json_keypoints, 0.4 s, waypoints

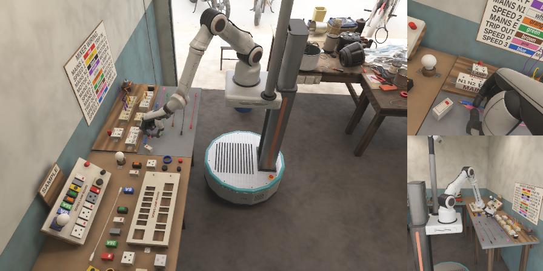R 593 374 30, 15 28 -95, 97 -22 9, 0, tips 25 53 154, 26 78 156, 9 63 95, -14 58 85, -31 57 77. Base. Camera 201 1439 1132, 6 -70 -71, -100 -8 0
{"arm": {"points": [574.6, 340.8, 143.5, 582.8, 376.6, 28.8, 602.2, 372.2, 30.5], "thumb": [24.7, 52.7, 154.1], "index": [26.3, 78.0, 156.4], "middle": [9.1, 62.7, 95.0], "ring": [-14.3, 58.0, 84.9], "little": [-30.6, 57.5, 76.9]}, "base": [0.0, 0.0, 0.000]}

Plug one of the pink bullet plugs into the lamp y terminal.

{"arm": {"points": [574.6, 341.8, 149.0, 582.5, 377.5, 34.3, 602.4, 373.0, 36.1], "thumb": [24.9, 55.2, 153.0], "index": [26.6, 75.4, 155.2], "middle": [9.1, 61.8, 96.2], "ring": [-14.3, 59.0, 85.9], "little": [-29.6, 57.4, 77.9]}, "base": [0.0, -0.1, 0.000]}
